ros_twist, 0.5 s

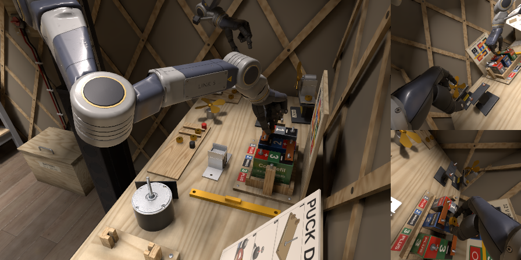R 529 1 156, 31 -6 -95, 18 98 0, 9, tips 15 30 124, 15 63 125, 7 45 62, -11 43 56, -22 42 51. L 364 345 260, 48 -21 -85, -78 35 -52, 31, tips 15 -15 125, 15 -78 125, 6 -43 74, -10 -41 66, -22 -39 59. Base. Camera 579 -625 574, -34 75 -57, 92 38 -5

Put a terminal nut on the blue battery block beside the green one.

right_twist: {linear: {x: 0.109, y: -0.002, z: -0.015}, angular: {x: -0.01, y: 0.00, z: 0.16}}
right_gripper: {position: 0.000}
right_thumb: {thumb_x: 0.000, thumb_y: 0.000, thumb_z: 0.000}
right_index: {index_x: 0.000, index_y: 0.000, index_z: 0.000}
right_middle: {middle_x: 0.000, middle_y: 0.000, middle_z: 0.000}
right_ring: {ring_x: 0.000, ring_y: 0.000, ring_z: 0.000}
right_little: {little_x: 0.000, little_y: 0.000, little_z: 0.000}
left_twist: {linear: {x: 0.000, y: 0.001, z: 0.000}, angular: {x: 0.00, y: 0.00, z: 0.00}}
left_gripper: {position: 0.030}
left_thumb: {thumb_x: 0.000, thumb_y: 0.000, thumb_z: 0.000}
left_index: {index_x: 0.000, index_y: 0.000, index_z: 0.000}
left_middle: {middle_x: 0.000, middle_y: 0.000, middle_z: 0.000}
left_ring: {ring_x: 0.000, ring_y: 0.000, ring_z: 0.000}
left_little: {little_x: 0.000, little_y: 0.000, little_z: 0.000}
cmd_vel: {linear: {x: 0.000, y: 0.000}, angular: {z: 0.000}}
